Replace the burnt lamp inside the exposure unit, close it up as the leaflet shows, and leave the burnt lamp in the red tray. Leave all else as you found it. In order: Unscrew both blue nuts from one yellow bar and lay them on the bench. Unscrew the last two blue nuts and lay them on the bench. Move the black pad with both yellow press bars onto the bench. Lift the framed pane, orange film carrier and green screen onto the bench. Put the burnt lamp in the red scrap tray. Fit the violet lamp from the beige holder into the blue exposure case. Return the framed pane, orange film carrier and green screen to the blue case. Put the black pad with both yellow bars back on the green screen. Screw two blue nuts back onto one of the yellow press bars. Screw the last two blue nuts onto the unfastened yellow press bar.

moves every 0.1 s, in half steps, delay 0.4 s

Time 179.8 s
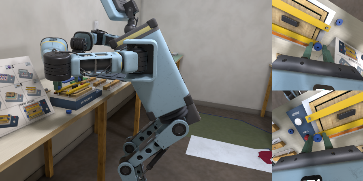C517 R420590567499600500474500403033e435531642 L406590522500600500508500400033e431543449

R500500500500466500500 L500500500500464500500
R500500500500556500500 L500502500500554500500
R501500498500600500500 L498500499500602500500e501498498
R501500498500610500500 L501500498500612500500
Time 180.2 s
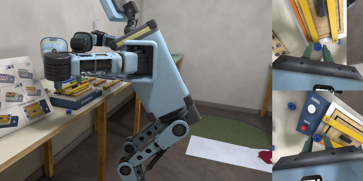C517 R420589567500600500556500417033e435532642 L406589522500600500580500439033e431543449

R501500498500612500492e501488498 L501500498499610502500
R501500498502612501500 L500500500499610502500
R501500498502612501500 L500500500500612500500
R501500498502612501500e501486498 L500500500500612500492e500496500
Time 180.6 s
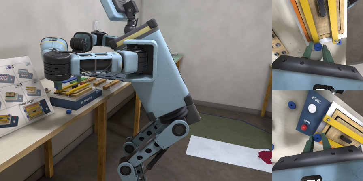C517 R420590567500600500519500402026e435532642 L405590522500600500549500413029e431543449

R501500498502612501500 L500500500499612502500
R501500498502610501500 L500500500499612502500
R501500498500610500500 L500500500499610502500
R501500498500612500500e503484499 L500500500499610502500e499496502
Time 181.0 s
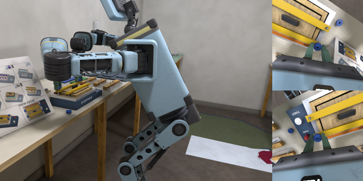C517 R420590567500600500430500429026e435529642 L406590521500600500457500410026e431543449

R501500498502612501500 L500500500499612502500
R501500498502612501500 L500500500499612502500
R501500498501612503500 L500500500499612502500e499498502
R501500498501612503500 L500500500499612502500
